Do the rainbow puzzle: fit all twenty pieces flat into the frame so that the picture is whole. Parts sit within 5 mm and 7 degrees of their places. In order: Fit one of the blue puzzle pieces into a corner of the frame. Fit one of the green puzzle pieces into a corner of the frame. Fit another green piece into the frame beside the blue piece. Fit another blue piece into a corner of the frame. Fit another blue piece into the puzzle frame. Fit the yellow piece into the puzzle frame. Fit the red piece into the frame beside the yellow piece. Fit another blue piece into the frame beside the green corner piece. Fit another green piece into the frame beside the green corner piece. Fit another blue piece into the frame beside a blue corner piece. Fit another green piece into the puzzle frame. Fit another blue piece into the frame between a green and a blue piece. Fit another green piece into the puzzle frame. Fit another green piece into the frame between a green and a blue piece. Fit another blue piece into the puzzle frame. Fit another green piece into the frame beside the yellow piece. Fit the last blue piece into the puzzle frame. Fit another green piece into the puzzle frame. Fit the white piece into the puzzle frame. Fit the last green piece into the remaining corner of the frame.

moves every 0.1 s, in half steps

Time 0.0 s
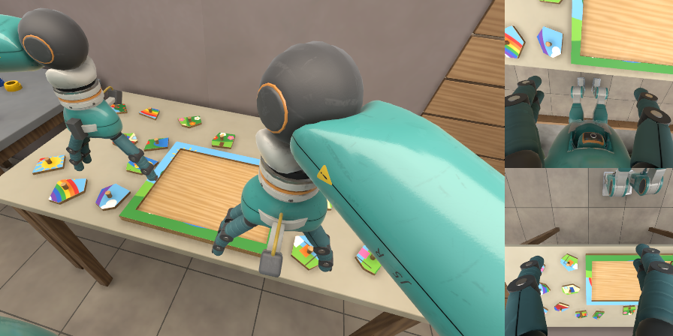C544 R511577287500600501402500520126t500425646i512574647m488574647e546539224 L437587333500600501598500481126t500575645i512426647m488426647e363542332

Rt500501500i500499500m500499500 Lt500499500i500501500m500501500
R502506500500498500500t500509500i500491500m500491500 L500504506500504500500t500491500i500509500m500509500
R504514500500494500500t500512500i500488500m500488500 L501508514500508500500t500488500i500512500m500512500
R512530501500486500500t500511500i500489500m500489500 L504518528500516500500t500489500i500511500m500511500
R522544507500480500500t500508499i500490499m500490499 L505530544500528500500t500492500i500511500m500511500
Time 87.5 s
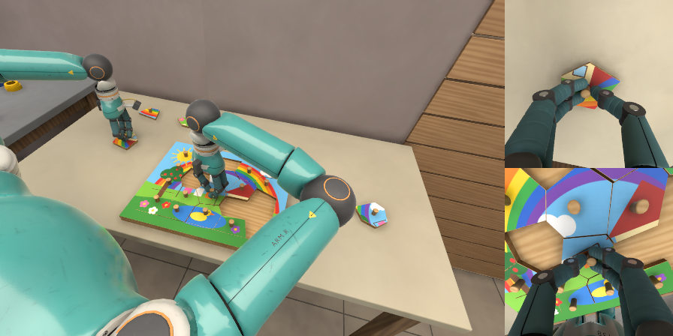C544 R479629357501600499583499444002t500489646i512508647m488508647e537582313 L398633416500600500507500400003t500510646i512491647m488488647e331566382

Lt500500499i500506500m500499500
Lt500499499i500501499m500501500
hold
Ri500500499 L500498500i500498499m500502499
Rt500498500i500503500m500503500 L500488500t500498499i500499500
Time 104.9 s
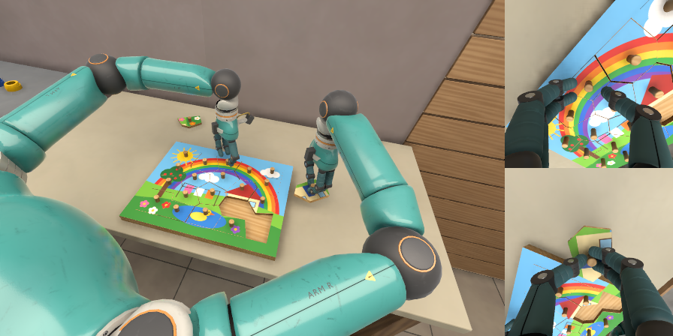C544 R547620356501600500533500406003t500489645i512508647m488511647e554577284 L488625387500600501548501412033t500526645i512476646m488476646e413570396

R451498487498430502500 L476474536500482502500e474482506
R449500487498428502500 L463482556500470500500e463482510
R449500489500428500500 L450488575500460500500
R449502489500428500500e500500500 L439496588500454500500
R449498489500428502500 L436498594500450500500
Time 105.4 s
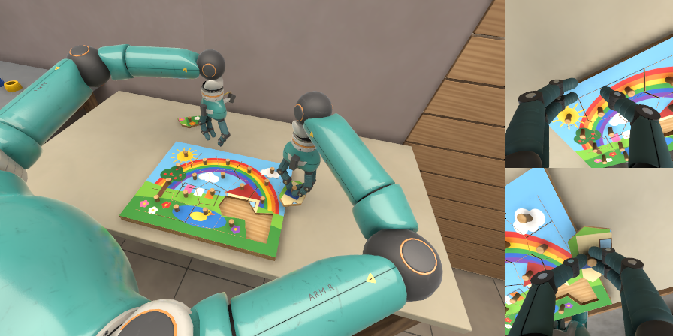C544 R533620353500600500585500447003t500489645i512508647m488511647e554577284 L475621406500600500575501433031t500525645i512476646m488477646e402566399

R449500487498428502500 L436502596500448500500
R451502487498428500500 L436504598500448500500
R451500487500428500500 L436502598500448500500
R449500487500428502500 L436500596500450500500
R449500487500428502500 L439502590500452500500
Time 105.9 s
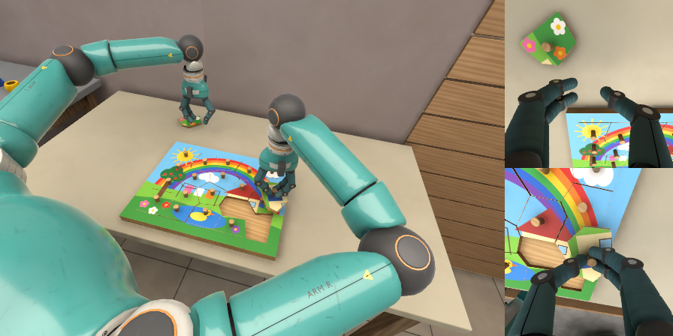C544 R520620350500600500599500512003t500489645i512508647m488511647e554578286 L458622432500600499597500476031t500525645i512476646m488477646e390568401

R449500489500428500500 L445502581500456500500
R449500489500428500500e493498516 L454500569502464502500
R449500489498428500500 L465502552502474502500
R451498487498428500500e491490519 L478504533500482500500
R451500487500428502500e491482515 L487506521500488500500
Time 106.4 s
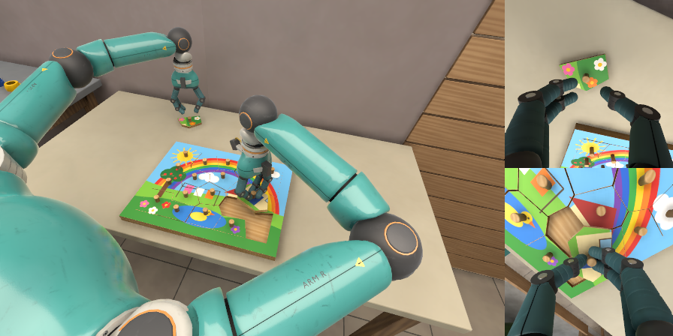C544 R506620347500600500569500572003t500489645i512508647m488511647e551578290 L448622447500600499600500503031t500525645i512476646m488477646e388570402

R453500489500434502500e491490517 L494504508
R459502490500442500500e491500519
R469508492500454500500e491504517 L500500500
R478514495500468500500
R486522497498480502500
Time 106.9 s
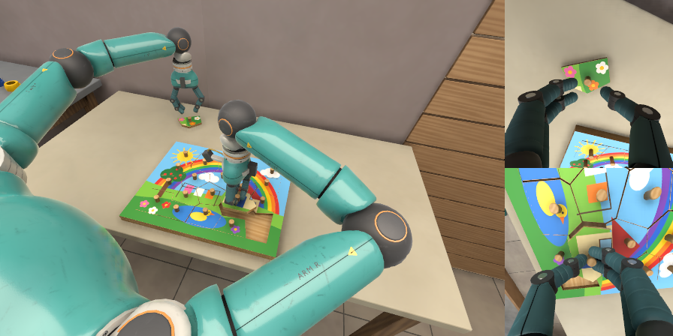C544 R497622345500600500532500595003t500489645i512508647m488511647e549578294 L448623447500600500600500504031t500525645i512476646m488477646e389570402

R492522498500490502500
R498514498500496500500
R500506498
hold
hold
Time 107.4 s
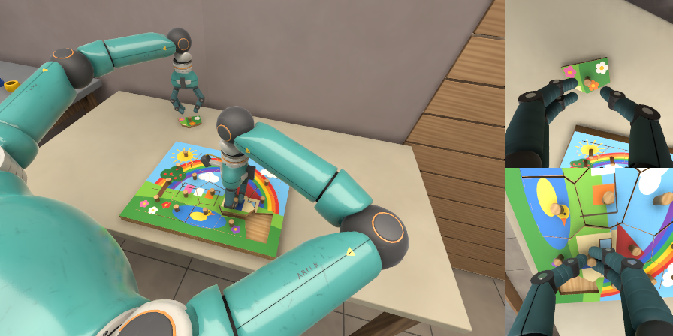C544 R496625345500600500529500596003t500489645i512508647m488511647e549580295 L448623447500600500600500504031t500525645i512476646m488477646e389570402

R498504500502502498500 L500512500t500497500i500503500m500503500
R498508500504504496500 L500524500t500496500i500504500m500504500
R500512500 L500534500i500504500m500504500
R500514500502502500500 L500536500t500496500i500504500m500504500
R500514500 L500532500t500496500i500504500m500504500
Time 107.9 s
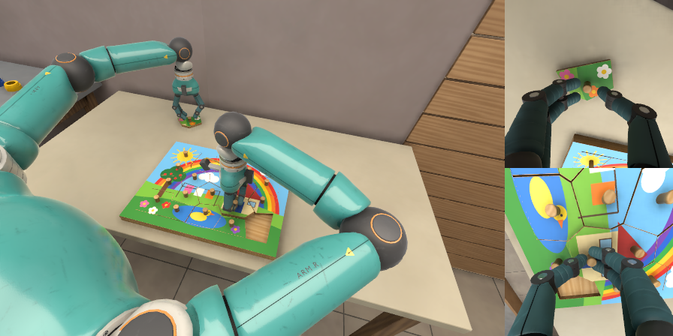C544 R496628345501600502531498595003t500489645i512508647m488511647e550581295 L448630447500600500600500504022t500520645i512481646m488481646e388573402

R500510500 L500522500i500504500m500504500
R498508500 L500512500t500496500i500504500m500504500
R496506500t500501500 Lt500496500i500504500m500504500
R498506500 Li500504500m500504500
Lt500496500i500504500m500504500
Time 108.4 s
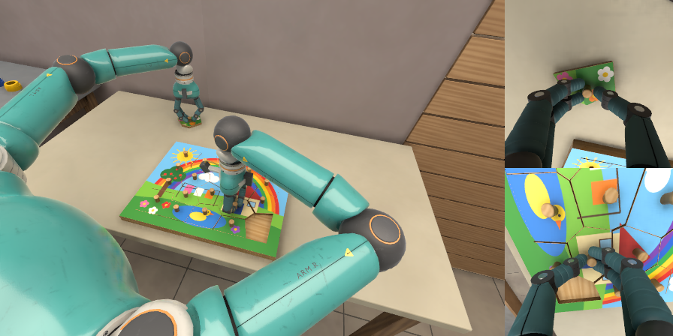C544 R496630345501600502531498595002t500490645i512507647m488511647e550582295 L448632447500600500600500504010t500515645i512487646m488487646e388574403

R500502500 Li500504500m500504500
Lt500496500i500504500m500504500
Lt500496500i500504500m500504500
Lt500501500i500505500m500504500
Rm500499500 L500498500i500505500m500505500
R498502500 L500488500t500499500i500501500m500501500
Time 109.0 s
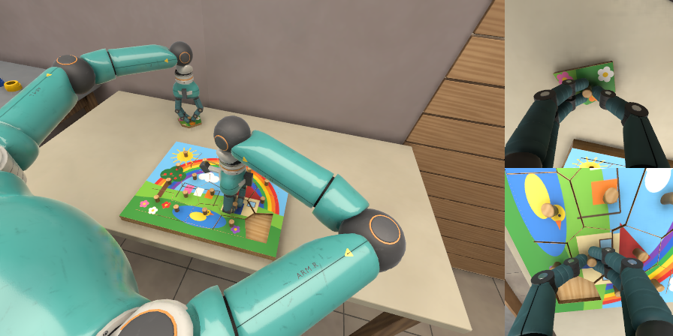C544 R496630345501600502531498595002t500490645i512507647m488511647e550582295 L448632447500600500600500504004t500513645i512492647m488492647e388574403

Rt500499500i500501500m500501500 L500476500i500500499
Rt500497500i500503500m500502500 L504466496500502500500
Rt500496500i500504500m500504500 L507460488500506500500
R498496500t500495500i500505500m500505500 L514462473500514500500m500501499e498472494
R498490500t500486500i500514500m500514499 L523466455500524500500e498474496
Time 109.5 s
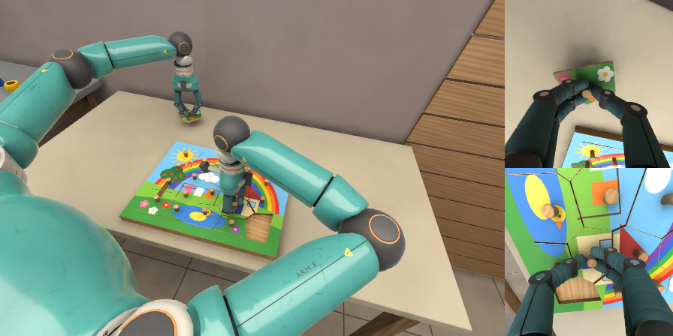C544 R495629345501600502531498595009t500487645i512511646m488515647e549582295 L450624444500600500600500499003t500512646i512491646m488491647e388570402

R502480500 L538476432500536500500
R506472496t500492500m500506500 L547486415500544500500
R519470489 L554494401500552500500
R535472478 L558498392500556500500
R554480465498502500500m500499500 L559500390498558500500
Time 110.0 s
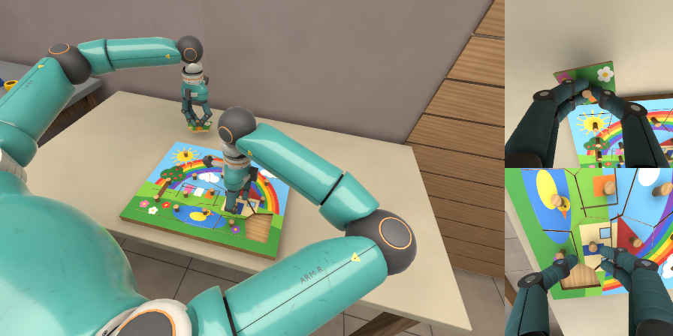C544 R499623342501600502531498595031t500475645i512523646m488524647e551578291 L462620421500600501590501457003t500512646i512491646m488491647e390567401

R571488454 L561500390498558500500
R583496447 L559500390498556500500e550494491
R589500441 L559498390498556498500e553488487
R591500440498502500500e517482385 L559498390500558498500e561492484
R593500440e507478389 L559500390500558500500
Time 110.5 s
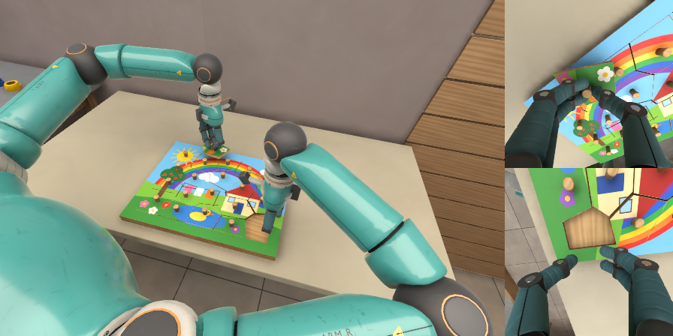C544 R519621329501600501532499595031t500475645i512523647m488524647e558575264 L477620394500600500560500420003t500512646i512491646m488491647e403565398

R593500440498502502500e497474392 L560500392498556500500
R591502440 L560500392498556500500
R585500443 L560500392500558498500
R577500449498502500500 L559500390500558498500
R564500458 L559500390500558500500
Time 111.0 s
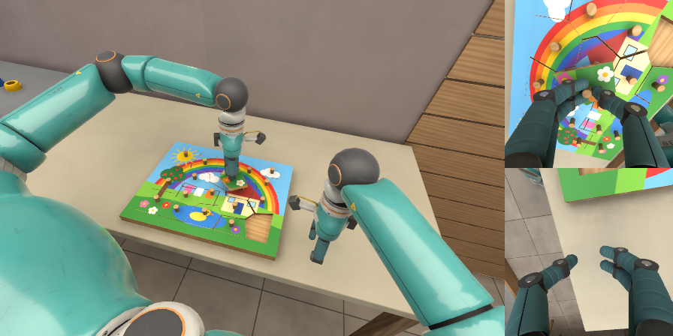C544 R545621312500600500533500594031t500475645i512523647m488524647e556569238 L494620361500600500504500400003t500512646i512491646m488491647e424566389

R550502467 L560500392500556500500
R535502478 L554500401498552500500
R519500489 L549502411498546498500
R508500496 L538508432500536498500
L527514450500526498500
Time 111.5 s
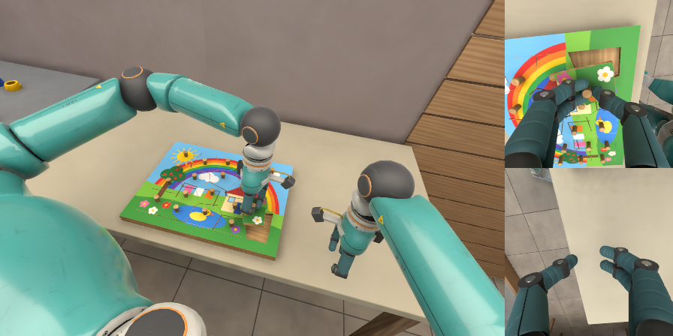C544 R553621306500600500534500594031t500475645i512523647m488524647e553567232 L508621335500600500460500409003t500512646i512491646m488491647e443567373

R500500500 L516520471500516500500
L509524485500508500500
L504516496
hold
hold
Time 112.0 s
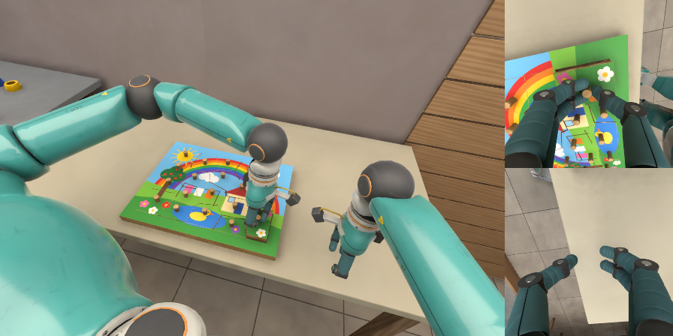C544 R553621306500600500534500594031t500475645i512523647m488524647e553567232 L510625331500600500453500412003t500512646i512491646m488491647e446570370

L500504500
L500510500500502500500
L500514500
L502514500
L500512500
